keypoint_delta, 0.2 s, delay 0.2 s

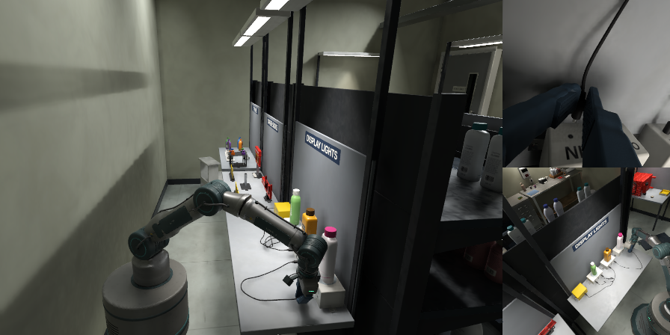R 188 742 896, -4 95 32, -12 -32 94, 9. Base. Camera 776, 0 29 96, 100 -2 0

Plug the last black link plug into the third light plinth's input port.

R509500503499499502500502493 B500500500
